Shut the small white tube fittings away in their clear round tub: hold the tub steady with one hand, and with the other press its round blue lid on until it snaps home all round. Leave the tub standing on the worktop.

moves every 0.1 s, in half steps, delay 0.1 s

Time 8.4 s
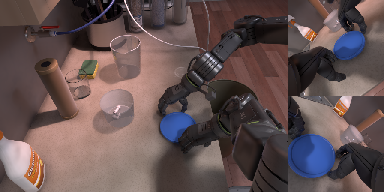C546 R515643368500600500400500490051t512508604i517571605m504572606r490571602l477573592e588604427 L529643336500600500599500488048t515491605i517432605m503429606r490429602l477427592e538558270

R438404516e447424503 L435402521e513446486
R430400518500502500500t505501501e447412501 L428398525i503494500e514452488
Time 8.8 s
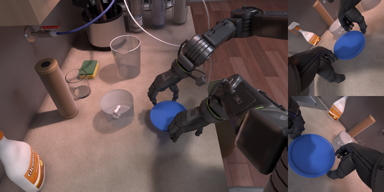C546 R506630371500600500400500490050t512508604i518571605m503570605r490571602l477573592e581594428 L520629339500600499599500488049t513492604i518432605m503430605r490429602l477427592e540550268

R404444527e447466472 L399446534i503494500
R394470531499502502500t503501500e445484462 L390472537502504501500i503494500
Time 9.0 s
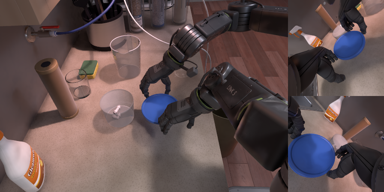C546 R500623373501600501400501491050t512508605i518571605m503570605r490571602l477573592e577589427 L513623341501600499599499487049t513492604i518431605m503430605r490429602l477427592e541548268

R387490533t501507499i500495500m500498500 L382490540500506502500i503494500e488564534
R384500532499502502500t501513499i500492500m500496500 L380500541e485592539
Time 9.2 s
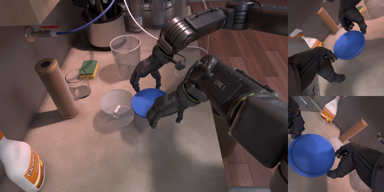C546 R492620376501600500400501491050t513508605i517571605m503570605r490571602l477573592e573587425 L505620343501600499599499487049t513492604i518430605m503430605r490429602l477427592e541549270

R390504530500502502500t502516498i500491500 L386504537e489604544
R399506526500502502500t503510499i501493500m500499500 L396508531502504501500i503494500e495600553
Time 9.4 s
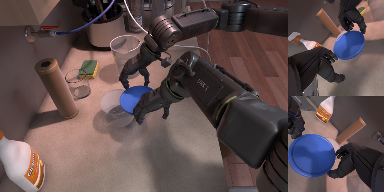C546 R485620378501600500400501492048t511510604i517571605m503570605r490571602l477573592e569587421 L498620346501600499599499486050t513492604i518430605m503430605r490429602l477427592e540555272

R422512518t503504500i501494500 L419516523e502584549
R445516512t503499500i502496500m500502500 L444522516e505570544
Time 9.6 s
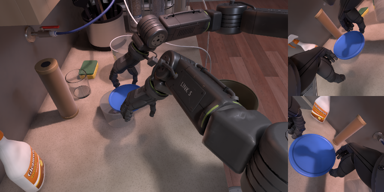C546 R474621382501600500400501493040t509516604i516571605m503567605r490571602l477573592e564586417 L487620349501600499599499485050t513492604i517430605m503430605r490429602l477427592e539562276

R470514504t503497500i502497500e479508472 L469518510e505550530
R485508500t503497500i502498500m500502500e487506483
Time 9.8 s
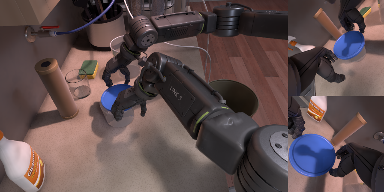C546 R469622383501600500400501494041t510515604i516571605m503568605r490571602l477573592e561586414 L481622351501600500599499485050t513492604i517429605m503430605r490429602l477427592e539568279

Rt503497500 L497502503
hold
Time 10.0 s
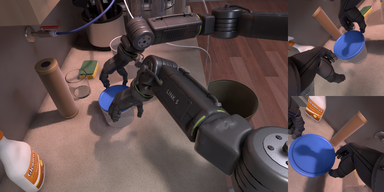C546 R467623384500600500400500494044t510513604i516571605m503569605r490571602l477573592e560587412 L479623351501600500599499485050t513492604i518429606m503430605r490429602l477427592e539571280

Ri501499500
Rt502498500
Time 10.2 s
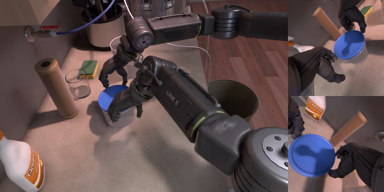C546 R467623384500600500400500494045t511512604i516570605m503570605r490571602l477573592e560587412 L479623351501600500599499485050t513492604i518429606m503430605r490429602l477427592e539571281

Rt502498501 L502498501
R502500491m500501500 L502504500
R501502489e496502493 L501512498e500518502
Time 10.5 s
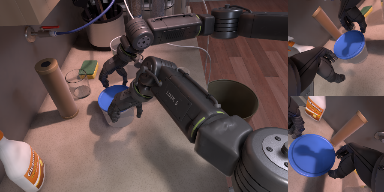C546 R467623384500600500400500494047t511511604i516571605m503570605r490571602l477573592e560587412 L479623351500600500599500485050t513492604i518428606m503430605r490429602l477427592e539571281

R501504487 L503514495i502496499e500522500
R501504489t502499500i502499500 L503514497e500526502
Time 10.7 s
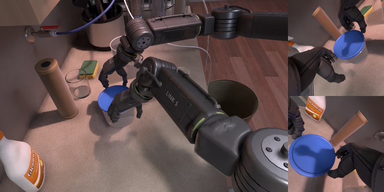C546 R466624384500600500400500494048t511510605i516571605m503570605r490571602l477573592e560587412 L479624351500600500599500484050t513492604i518429606m503430605r490429602l477427592e539572281

R502504493 L502510501
R503502497 L503506505i502497500
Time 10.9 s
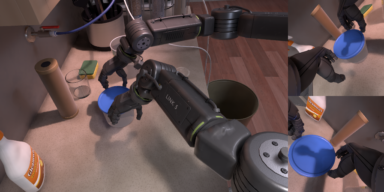C546 R466624384500600500400500494048t511510605i516571605m503570605r490571602l477573592e560587411 L479626351500600500599500484050t513492604i518429605m503430605r490429602l477427592e539574280

R503502503 L502502510
R501500506 L502500514i501497500
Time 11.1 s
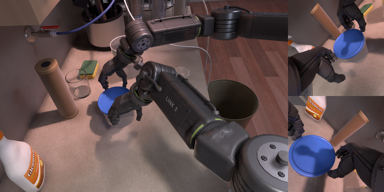C546 R466625384500600500400500494048t511510605i516571605m503570605r490571602l477573592e560587412 L479627351500600500599500484050t513492604i518429605m503430605r490429602l477427592e539575280

R501502506 L501500512
R500506502 L502500510
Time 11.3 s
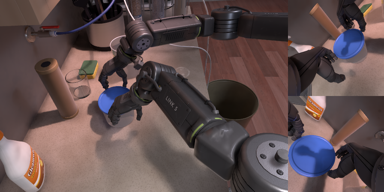C546 R466625385500600500400500494048t511509605i516571605m503570605r490571602l477573592e560587412 L479627352500600500599500484050t513492604i518429605m503430605r490429602l477427592e540575281

R502510500
R503512497 L503500503
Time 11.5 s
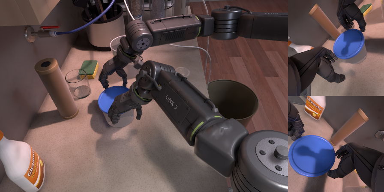C546 R466625385500600500400500494048t511509605i516571605m503570605r490571602l477573592e560588412 L478627352501600500599499484050t513492604i518429605m503430605r490429602l477427592e540576282

R502510501500496500500 L505500497i502497500
R502508508500492500500 L507500488
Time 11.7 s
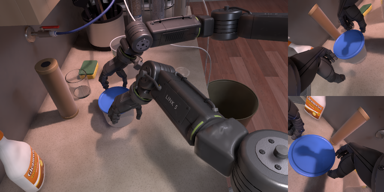C546 R466627386500600500400500494049t511509605i517571605m503570605r490571602l477573592e560588412 L478627353500600500599500484050t513492604i517429605m503430605r490429602l477427592e540576283

R500504515500488500500 L507500480i502497501
R499502519500486500500 L508500473
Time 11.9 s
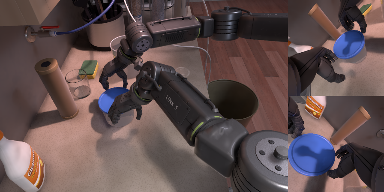C546 R466627386500600500400500493049t512509605i517571605m503570605r490571602l477573592e560588412 L478627353500600500599500484050t513492604i518429605m503430605r490429602l477427592e540576282

R498500517t500499500i500500501 L507498478i499501500
R501498510500492502500i500501500 Li498503500
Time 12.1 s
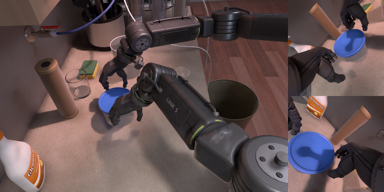C546 R466628387500600500401500489048t513509605i518570605m503570605r490571602l477573592e561588412 L479628351500600500599500484052t513492604i519426606m503430605r490429602l477427592e539576280

hold
Li499502500
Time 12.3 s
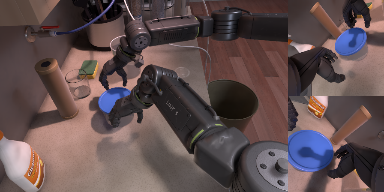C546 R465628389500600500401500486049t513509605i518571606m503570605r490571602l477573592e561588412 L479628349500600500599500484051t513492604i518427605m503430605r490429602l477427592e539576278

R504498499500500500500
hold
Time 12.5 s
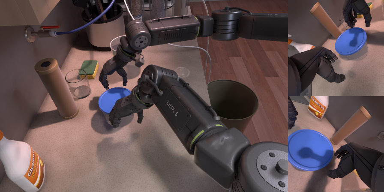C546 R465628389500600500401500485049t513508605i518571605m503570605r490571602l477573592e561589412 L479628349500600500599500484050t513492604i517429606m503430605r490429602l477427592e539576278

hold
Lt500505500i500494499m500497500
Lt500518499i500480496m500486499r500493499l499497499
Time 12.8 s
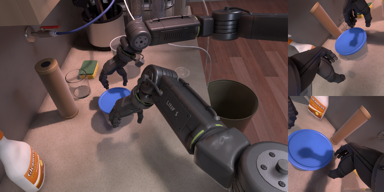C546 R465628389500600500401500485049t513508605i518571605m503570605r490571602l477573592e561589412 L479628349500600500599500484050t513492604i517429605m503430605r490429602l477427592e539576278

Lt498529493i500470490m500475494r500480496l498487495
Lt498530488i500471488m500468489r500470491l498478488
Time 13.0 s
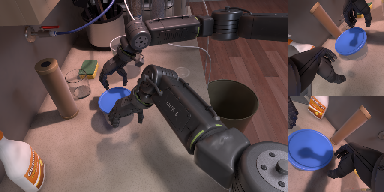C546 R465628389500600500401500486049t513508605i518571605m503570605r490571602l477573592e561589412 L479628349500600500599500484062t513498605i517422605m503425605r490427602l477427592e539576278

Lt500522486i500479488m500473487r500472489l498474482
Lt501512490r500482491l500482485
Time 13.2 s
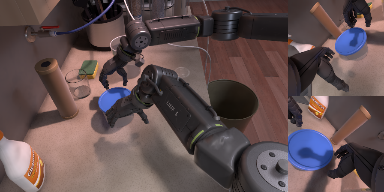C546 R465628389500600500401500486049t513508605i518571605m503570605r490571602l477573592e561589412 L479628349500600500599500484080t512514602i517405600m503411602r489416600l476419589e539576278

Lr500489493l500491491
Lr500494496l499495494
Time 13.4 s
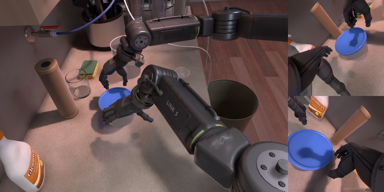C546 R465628389500600500401500486049t513508605i518571605m503570605r490571602l477573592e561588412 L479628349500600500599500484080t512529591i517391591m503392592r489395592l475400575e539576278

Rt500498500i500502500m500502500r500502500l500502500 Lt500498502i500504503m500503502r500502502l501502502
R501494498 L501500496509498502500t500495504i500506504m500505504l501502503
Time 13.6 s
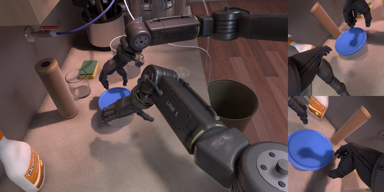C546 R465628389500600500401500486049t513508605i518571605m503570605r490571602l477573592e561589412 L479628349500600500599500484080t512531589i517390590m503390591r489390588l475397572e539576278

R501490498t500498500 L500502494519494501500i500505504r500505504
R501486498 L498504492532490502500t500496503i500504503m500504504r500503503l500502502
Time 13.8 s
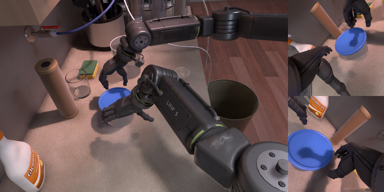C546 R465628389500600500401500486052t512507605i518572605m503572605r490572602l477575592e561588412 L479628349500600501599500484080t512529591i517393592m503392593r489393591l475398574e539576277

R503482495 L498504490540486502500t500498502i500502502
R503480497 L498506490546484503500r500501501
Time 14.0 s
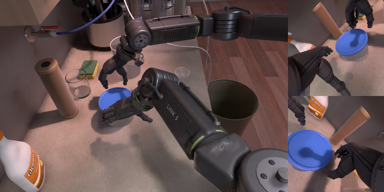C546 R465627389500600500401500486053t512507605i518573605m503572605r490573602l477575592e561588412 L479628349499600507599502486080t512526593i517396594m503395595r489395593l476399575e538577275

R503478497 L498506492550484504500t500497502i500504502m500502501
R504476499 L498508492550484504500t500501500i501500500m500501500e500540444
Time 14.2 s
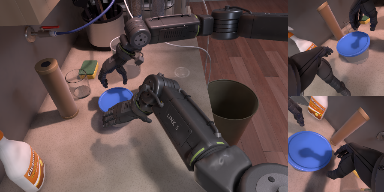C546 R465626389500600500401500486053t512506605i518573605m503572605r490573602l477575592e561588412 L478628349498598519599504491080t513525595i517397595m503396597r490396594l475400576e537579270

R503476497 L498508492552484503500t500501500i500499500m500500499e503542446
R503478497 L498510492552484503500t500501499i500498499m500499500e506546451
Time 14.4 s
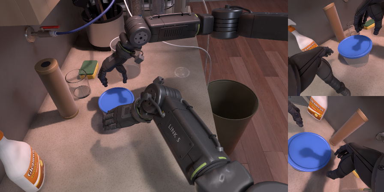C546 R465624389500600500401500486053t512506605i518573605m503572605r490573602l477575592e561587412 L478629349496595532600506495080t512524596i518399596m503397597r490396594l475400576e537582265

R504480493500502500500 L499510494552482503500e508550459
R505484480500506500500 L495512503550482504500e513558472
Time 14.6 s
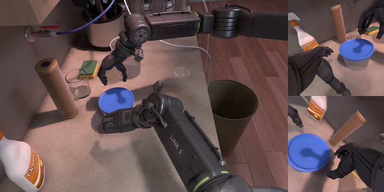C546 R465623389500600500401500486053t512506605i518573605m503572605r490573602l477575592e561586412 L478630349494590544600507501080t513525595i518397596m503397596r490396594l475400576e538585261

R508488465500512500500 L493514512550482504500e517566487
R509492454500516500500 L488516519550484504500e521572501
